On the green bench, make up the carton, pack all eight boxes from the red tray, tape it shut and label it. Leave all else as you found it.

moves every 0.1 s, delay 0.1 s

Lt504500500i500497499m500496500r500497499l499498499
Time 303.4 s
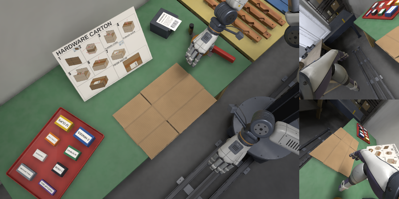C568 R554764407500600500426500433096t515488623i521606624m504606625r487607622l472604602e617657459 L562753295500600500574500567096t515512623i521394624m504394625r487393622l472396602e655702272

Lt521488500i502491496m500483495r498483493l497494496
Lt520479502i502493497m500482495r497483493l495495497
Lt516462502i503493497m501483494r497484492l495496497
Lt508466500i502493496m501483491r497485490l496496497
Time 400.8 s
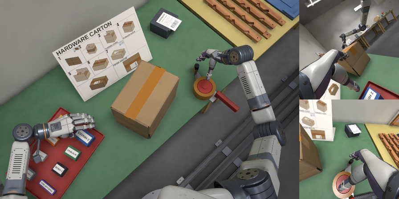C568 R553769396467592478473513595096t515488623i521604625m504606626r488607622l472604602e606742310 L426766322555582517422558476096t515512623i521394624m504394625r487394622l472397603e388729233

R461503521533499506500
R486504528533500511500
R505494530532497512500
R512485521529491511500
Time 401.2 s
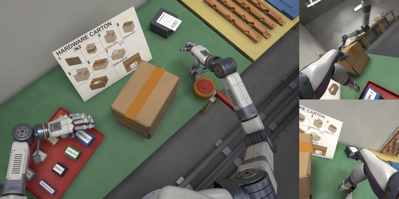C568 R539767407459589520468465588096t515488623i521604625m504606626r488607622l472604602e600751304 L426766322555582517422558475096t515512623i521394624m504394625r487394622l472397603e388729233

R508481506525485508500
R502479493522480506500e506500495
R496480480519474504500e496506496
R492483468516469501500
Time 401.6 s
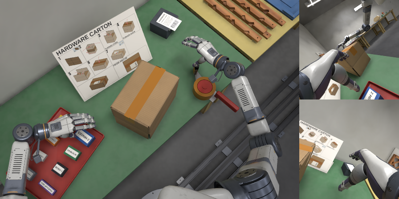C568 R540758408443573536455435561096t515488623i521604625m504606626r488607622l472604602e604751301 L426766322555582517422558475096t515512623i521394624m504394625r487394622l472397603e388729233

R493488458514466499500
R497494451510465497500
R502501447507464494500
R508506444504464491500
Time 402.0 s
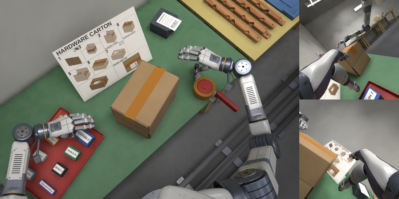C568 R537753389431570519433428521096t515488623i521604625m504606626r488607622l472604602e603752300 L426766322555582517422558475096t515512623i521394624m504394625r487394622l472397603e388730233

R515510444501465489500
R519512449500468489500
R518512459499474490500
R514509472498482492500
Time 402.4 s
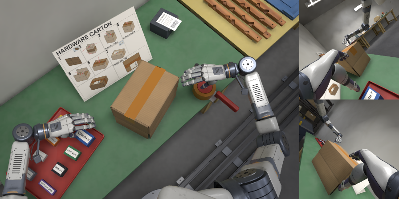C568 R543757367439579491423438484096t515488623i521604625m504606626r488607622l472604602e609747301 L426766322555582517422558475096t515512623i521394624m504394625r487394622l472397603e388730233

R508505486498490495500e506492503
hold
hold
hold
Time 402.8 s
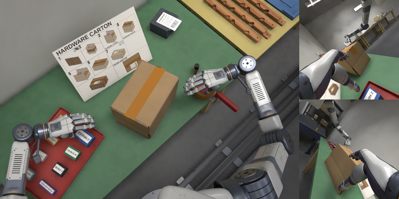C568 R546759361445582483422442475096t515488623i521604625m504606626r488607622l472604602e612744302 L426766322555582517422558475096t515512623i521394624m504394625r487394622l472397603e388729233

R500500500
hold
R500499498
R500499496
R501499497
hold
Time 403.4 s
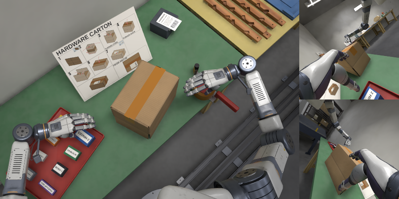C568 R546759360445582482422442475096t515488623i521604625m504606626r488607622l472604602e612744302 L426766322555582517422558475096t515512623i521394624m504394625r487394622l472397603e388730233

hold
hold
B501499501
B502494507
B504486516
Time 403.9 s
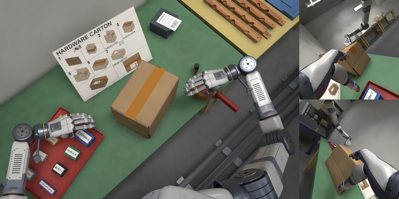C568 R546759360445582482422442475096t515488623i521604625m504606626r488607622l472604602e612744302 L426766322555582517422558475096t515512623i521394624m504394625r487394622l472397603e388730233

B508477525
B511468533
R501502502500500500500 B512460542
R501501502 B512453549
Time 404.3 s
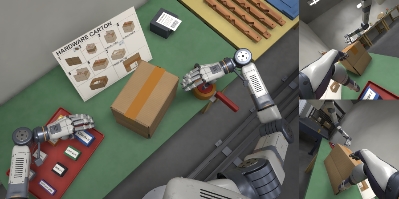C568 R543759368447582479424443470096t515488623i521604625m504606626r488607622l472604602e614744315 L426766322554582521424558470096t515512623i521394624m504394625r487394622l472397603e395729230

B512446555
B511440559
B509437562
R501501501 B507434565
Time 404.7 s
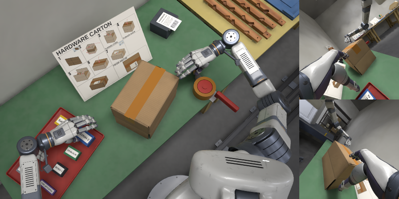C568 R537759384451582470430443457096t515488623i521604625m504606626r488607622l472604602e616744344 L430766320550582530430558458096t515512623i521394624m504394625r487394622l472397603e414729224

B503432567
B499433566
B497435565
B493437562
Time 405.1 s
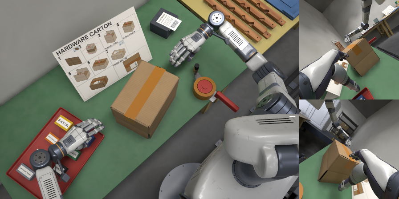C568 R532759399457582462438443446096t515488623i521604625m504606626r488607622l472604602e616744376 L437766316544582538439558446096t515512623i521394624m504394625r487394622l472397603e443730218

B490443557
B490449552
B489456547
B489464539
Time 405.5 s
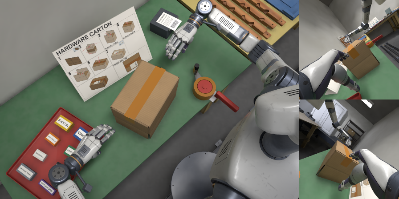C568 R527759409466582454451443435096t515488623i521604625m504606626r488607622l472604602e614744400 L451766309535582546451558435096t515512623i521394624m504394625r487394622l472397603e472730214

B491472530
B493480522
B495488513
hold
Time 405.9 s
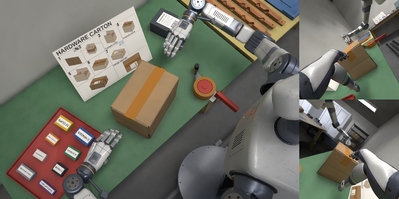C568 R525759412470582451457443430096t515488623i521604625m504606626r488607622l472604602e613744412 L459766305530582549457558430096t515512623i521394624m504394625r487394622l472397603e489730212

hold
hold
hold
hold
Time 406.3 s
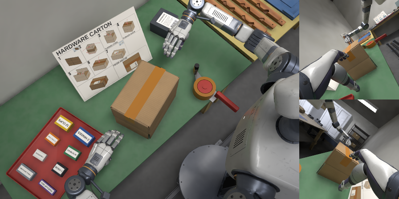C568 R524759412471582451458443430096t515488623i521604625m504606626r488607622l472604602e613744413 L459766304530582549458558430096t515512623i521394624m504394625r487394622l472397603e491730212

hold
hold
hold
R497515497 L502509504
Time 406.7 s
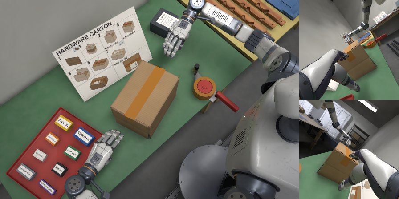C568 R524759412471582451458443430096t515488623i521604625m504606626r488607622l472604602e613744413 L460766304530582549458558430096t515512623i521394624m504394625r487394622l472397603e491730212

R495530495 L506518509
R494541493 L508526513
R493543493500499500500 L508528515500499500500
R493538491 L510527516
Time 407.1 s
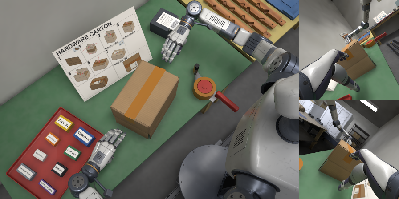C568 R523769410471582451458443430096t515488623i521604625m504606626r488607622l472604602e611747410 L462773307530582549458558430096t515512623i521394624m504394625r487394622l472397603e491733215

R493530490 L510524516
R494519491 L509517514
R494511491 L508510512
R494505490 L507504511e499500503
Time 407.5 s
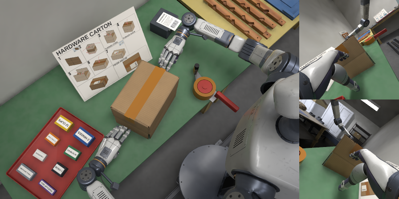C568 R520782406471582450459442430096t515488623i521604625m504606626r488607622l472604602e607752406 L466783314530582550459558430096t515512623i521394624m504394625r487394622l472397603e493738220

R493503489 L507502512
R493501488 L506500512
R493500488 L507500512
R496500492 L505500507
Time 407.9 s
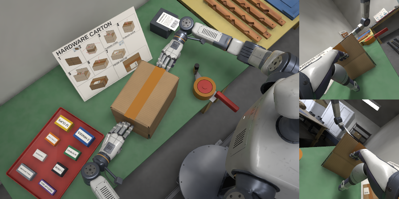C568 R517784402471582450459443429096t515488623i521604625m504606626r488607622l472604602e606753404 L468784319530582550459558430096t515512623i521394624m504394625r487394622l472397603e493739222

R497500494499500499500i500505498 L505500506499500499500r500498500
R498494494495500492500i501507498m500505499 L505494505495500492500i500495498m500495499
R499486494491500484500i501509497m501507499r500503499 L506487504491500484500i500494498m500494499r501496499
R500481494487499480500i500511496m500508498r499504499 L507481503489500478500i500492497m500492499r501494498
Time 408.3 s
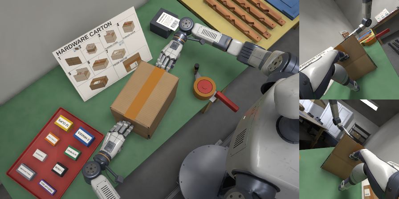C568 R517782401474581447456441432096t515488623i521599626m504601626r488604622l472604602e606753404 L469782319533581549462559428096t515512623i521400626m504399626r487397623l472397603e493739222

R500481493484500479500i500512496m500509498r499505499 L508481503489500476500i500490497m500491499r501493498
R500483492483501479500i500513495m500510498r499505499e490494505 L508483503490499475500i500489496m500491499r501493498e493495509
R501486492483502479500i500513495m500510498r499505499 L510486503491498474500i500488496m500490499r501493498e495497507
R501488492482502479500i500514495 L511487503492498474500i500488495m500490498r500493498
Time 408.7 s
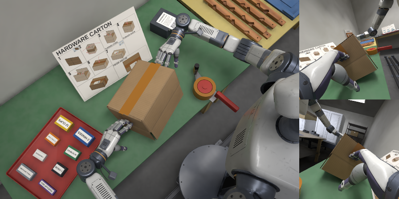C568 R519774399495571430439443446096t515488623i521601626m504603625r488605622l472604602e602750407 L471775318558572539484557419096t515512623i521400626m504398626r488396622l472397603e490736224

R501490490482502479500i500513495m500509499 L512488503492497474500i500488495m500490498r500493498
R501491489482503479500i500513495m500509499r499503499 L512489504491496474500i500488495m500489498e509513501
R501491489483504479500i500511495 L513490504491496474500e513517499
R501491489484503478500i501512495m500509499 L514491504491496475500e513515497
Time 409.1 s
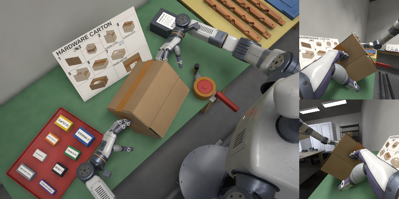C568 R520769398508549413421451464096t515488623i521604625m504605625r487608622l472604602e601751407 L474769317578550537510549413096t515512623i521396624m504395625r488392621l472397603e492738223

R500491489485503478500r500500499 L514490504490496475500i501492497m500490499e513512495
R500493489485502477500i501511495m500509499r500498500 L513491505489497475500r500498499e512510494
R499493489486501477500 L512492505489497475500i502495498e511510495
R499494490486500476500r501498501 L511492505489498476500i502497499r500500499e508506495
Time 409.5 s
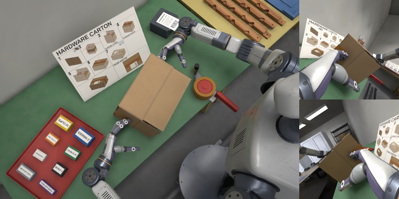C568 R521764396512524404406470481096t515488623i521608623m505606625r487609621l472604602e605751406 L477764316588524541534529410096t515512623i520392623m504395625r488390621l472397603e498744220

R498494491487499476500i501507497 L510493505488500476500i502500500m500489498r500501500e506504496
R497496491487498475500i501505498m499509500 L509495505488501476500i502503501r500503501e505505498
R497497492487498475500i501504498 L508496506488500475500i502504502m500488498r500503502e505504498
R496498492487498476500i501503499 L508497506488500475500i501505502m500487498e506504498
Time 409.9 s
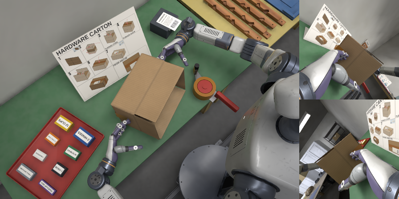C568 R521761395512500401401501488096t515488623i521611622m505607625r488607622l472604602e609750407 L479761316589500545545499411096t515512623i521393623m504396625r488390620l472397603e501746216

R496500492487499476500i501502499 L507499506487500476500i501507502m500486498r500502501e506503497
R496502492488500475500i500501500m499510499 L507500507487498476500i500506502m500485498e504501495
R495502492489501475500i500499500 L506501508487497476500i500499500m500484498r500502500e501497493
R494504492489501475500i500498501m499511498 L506503508487496477500i499495499r500501500e499495492
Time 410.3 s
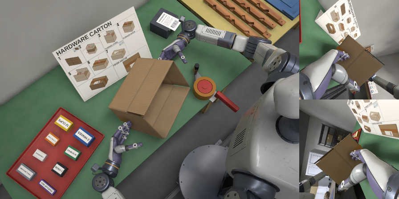C568 R519760396504479402406533489096t515488623i522612622m504605626r488607622l472604602e613748409 L479760317583480553545467417096t515512623i522400625m504397625r488393622l472397603e504746212

R493505491490502476500i500496502m499513498 L505504508487496478500m500483497e498493493
R492507492491502475500i500498501 L505506509486497478500i499497499r500499500
R492509492491502475500i500497501m499515498 L504508510486497477500m501488498
R491512492491502475500 L504511512486497477500m501494500
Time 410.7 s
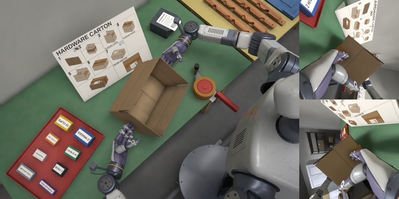C568 R517762396488469406423563489096t515488623i522608623m504604625r488607622l472604602e616745412 L477763319568470566538437432096t515512623i521395624m503387623r487394622l472397603e503741207

R489514492491501475500m499514498 L502512512486498477500m501501502
R488517493490500475500 L501514512487500477500m502508504
R488519494490500475500 L500516513488500476500m502513506
R489518495490500478500m500505500 L500516513491501478500m502516506
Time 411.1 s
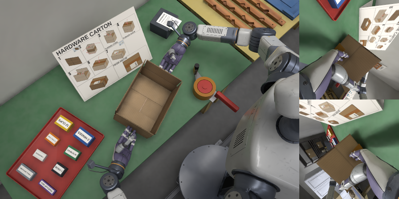C568 R513767396472468409447584486096t515488623i521606624m504611624r488607622l472604602e615741414 L475768321555469578522415451096t515512623i521395624m503376620r487393622l472397603e500737206

R490516494490499482500m500501501 L500515512493501480500m501517506e490503520
R490516494490499484500m500499501 L500514511495501482500m501514504
R491516494490499486500m498498502 L500513511496501484500m500509502
R494511493492499491500m498501501 L501508510499501489500
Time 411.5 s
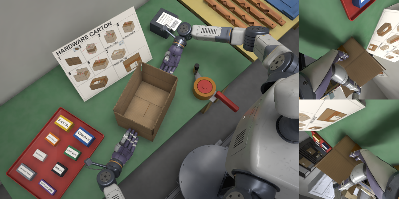C568 R509776398460470413478595478096t515488623i521606624m505610625r488607622l472604602e608741415 L472777323544471585495405469096t515512623i521395624m505396626r487393622l472397603e495736212

Rm498505500 Lm500497501
R498501492m498508499 Lm500493501
R498500492497499501500m498510498 L505497506m500490500
Rm497511498 Lm500487500
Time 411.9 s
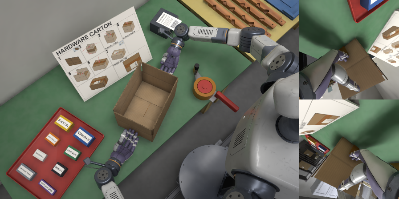C568 R507779398457470415486595473096t515488623i521606624m505602626r488607622l472604602e605742415 L471780324542470586487405473096t515512623i521395624m505405626r487393622l472397603e494737215

L505498506502500498500m500486499
Rm498512498 L505498507m500485499
Rm498513498 Lm500486499
Rm498514498 Lm500485499
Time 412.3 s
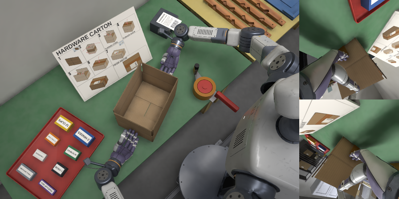C568 R507779398458470415487595473096t515488623i521606624m504602625r488607622l472604602e604742415 L471779324542470586487405473096t515512623i521395624m504400626r487393622l472397603e494737214

R500499498t500504501i500491501m500497500r500495500l500497502 L503498503m500484499
R504498508m500495500 L498496495m500483498
R507493516498499502500t500505501i500492501r500495500l500497502 L493496487m499485497
R510487522501498504500t500507500i500494500m500494500r500495500l500496502e501489509 L488496479501499500500m500501499
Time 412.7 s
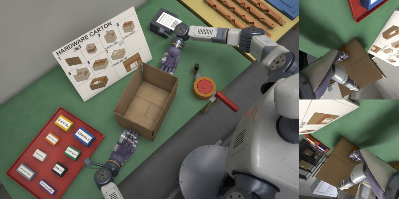C568 R508779398458470415487595473096t515490624i521601625m504603625r488604622l472603603e604742415 L471779323542470585486405473096t515512623i521395624m504392626r487393622l472397603e494736214

R514475519507494508500i500494500m500494500r500495500 L487495474494499501500m500509501
R518459513515488514500t500505500r500495500l500497502 L485494470485498502500m500510502
R520447508520483519500t500506500i500495500m500495500r500495500 L483493467477497504500
R523444504523481522500t500507500i500494500m500495500r500495500l500498501 L482493464471496506500
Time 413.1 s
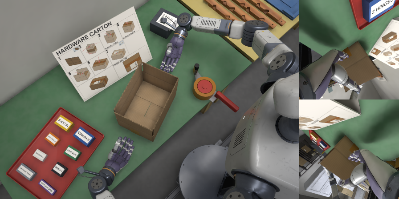C568 R514768406469474408478595480080t515498624i521591625m504594625r488597622l472599605e607735420 L466777313541478589488403481096t515512623i521395624m504391625r487393622l472397603e494731208

R524448500524480522500i500494500m500495500r500495500l500495502 L482493464467496506500m500501500
R524451497524480521500t500506500i500494500m500495500r499495500l500495502 L483493465466496506500e489459491
R522456495524479520500t500506500i500494500m500495500r499495500l500495502 L482494466465496506500
R520463494523480520500i500495500m500495500r500495500l500494501 L482494467465496506500
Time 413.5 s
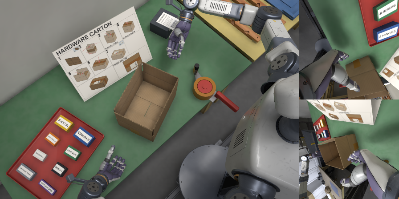C568 R525747406501504400451587503067t515505624i521585625m504588625r488591622l473592608e616722426 L458776298535523591496403526096t515512623i521395624m504394625r487393622l472397603e490713200

R514469494523480521500t500505500i500495500m500495500r500495500 L482494467465496506500
R507473495524481522500t500505500i500495500m500495500r500495500l500496500 L482494468465496506500
R497479496523482524500i500495500m500495500r500495500l500496500 L482495468465496506500
R485485498522484525500t500504500i500495500m500495500r500495500l500496500 L482496469465496506500
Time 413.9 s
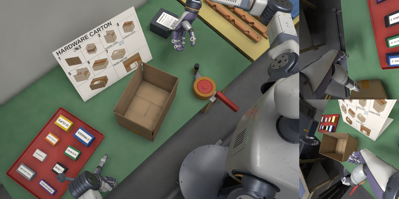C568 R532736404521537409428569511056t515510624i521579625m504583625r487586622l473586609e621713428 L451775285527562574500423564096t515512623i521395624m504394625r487393622l472397603e486703203

R471491499521484527500t500504500i500495500m500495500r500495500l500496500 L483497471467496506500e485489525
R459495500520484527500t500504500i500495500m500495500r500495500l500496500 L485498476471497505500e487491524
R449500498519483526500t500504500i500495500m500495500r500495500l500496500 L489498483479498503500
R442506496520481525500t500504500i500495500m500495500r500495500l500496500e452519494 L495500492489499501500
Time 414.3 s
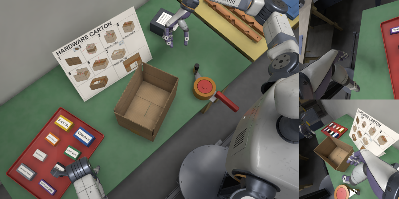C568 R521731404518574436404529506043t515516624i521572625m504576625r487579622l473580609e614716428 L443774269516593534501465594096t515512623i521395624m504394625r487393622l472397603e480699212

R440512491521478522500t500504500i500495500m500495500r500495500l500496500e448517491
R444518487522476517500t500504500i500495500m500495500r500495500l500496500e447513489 L500501500
R451523483522474513500t500504500i500495500m500495500r500495500l500496500
R457527481522472510500t500504500i500495500m500495500r500495500l500496500
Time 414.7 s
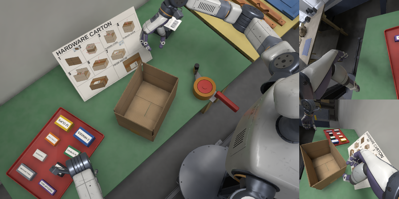C568 R497736402508593465402500479033t515520624i521566625m504570625r487573622l473575609e592723425 L441774267514596525500475597096t515512623i521395624m504394625r487393622l472397603e479699214

R465528480520472507500t500504500i500495500m500495500r500495500l500495500
R473525481518474505500t500504500i500495500m500495500r500495500l500495500
R483517487513481504500t499504500i500495500m500495500r500495500l500495500
R493508494507491502500t499504500i500495500m500495500r500495500l500495500
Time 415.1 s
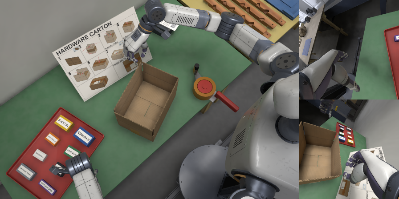C568 R481747396505600496418501442022t516525624i521560625m504564625r487567622l472570609e574725419 L441774267515596525500475597096t515512623i521395624m504394625r487393622l472397603e479699214

R499502499t500504500i500495500m500495500r500495500l500495500
Rt500505500i500495500m500495500r500495500l500494500
Rt500505500i500495500m500495500r500495500l500494500
Rt500505500m500495500r500495500l500494500
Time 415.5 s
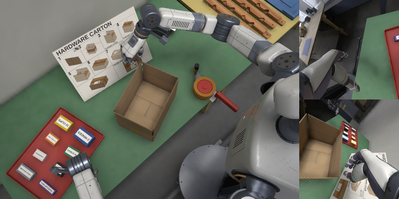C568 R479749395503600503423504436012t515529624i521554626m504558625r487561622l472564609e572725418 L441774267514596525500475597096t515512623i521395624m504394625r487393622l472397603e479699214

Rt500505500m500495500r500495500l500494500
Rt500505500m500495500r500495500l500494500
Rt500505500m500497500r500495500l500495500 B500500499
Rt500505500 B502504493
